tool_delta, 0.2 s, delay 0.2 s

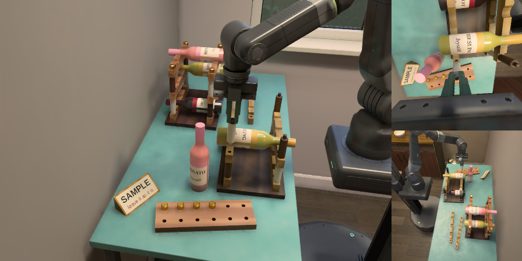R 108 495 810, 0 100 0, 99 0 -14, 9. Base. Camera 757, 1 55 83, 100 -1 0

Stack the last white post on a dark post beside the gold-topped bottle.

R499499524500500500491 B500500500
